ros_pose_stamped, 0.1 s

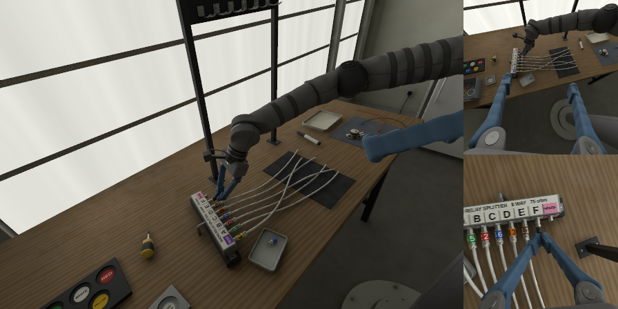R 771 -63 41, 37 21 -91, 67 -73 10, 0. L 403 139 413, 47 -53 -70, -82 -55 -13, 124. Camera 562 420 584, 24 -77 -59, -97 -22 -11
right_pose: {position: {x: 0.7710, y: -0.0627, z: 0.0412}, orientation: {x: -0.905, y: -0.365, z: -0.215, w: 0.030}}
right_gripper: {position: 0.0000}
left_pose: {position: {x: 0.4030, y: 0.1390, z: 0.4128}, orientation: {x: 0.801, y: -0.456, z: 0.367, w: 0.125}}
left_gripper: {position: 0.1240}

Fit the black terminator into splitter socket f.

right_pose: {position: {x: 0.7772, y: -0.0537, z: 0.0451}, orientation: {x: -0.903, y: -0.367, z: -0.220, w: 0.031}}
left_pose: {position: {x: 0.4035, y: 0.1394, z: 0.4125}, orientation: {x: 0.801, y: -0.456, z: 0.366, w: 0.125}}
